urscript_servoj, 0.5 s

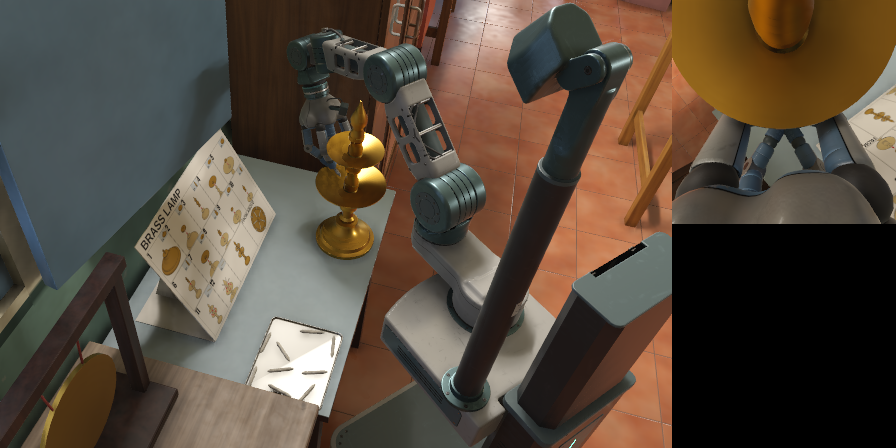R joints 0 -3 41 75 -8 92 -37, 574 31 215, -46 -3 -89, 58 75 -33, 10, tips 0 -17 157, 16 0 157, 0 11 155, -10 0 155. Torso joints 572. Base. Camera -376 748 1217, 55 -43 -72, -56 -83 7
servoj([-0.0031, -0.0568, 0.7074, 1.3158, -0.1450, 1.6006, -0.6463])
rq_move(240)
set_thumb([0.000, -0.017, 0.157])
set_index([0.016, 0.000, 0.157])
set_middle([0.000, 0.011, 0.155])
set_ring([-0.010, 0.000, 0.155])
set_torso([0.572])
set_base([0.000, 0.000, 0.0000])

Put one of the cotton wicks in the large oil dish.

servoj([-0.1424, 0.1534, 0.7260, 1.2977, -0.1887, 1.6120, -0.6193])
rq_move(245)
set_index([0.017, 0.000, 0.157])
set_middle([-0.001, 0.007, 0.153])
set_ring([-0.005, 0.001, 0.152])
set_base([0.000, 0.000, -0.0001])
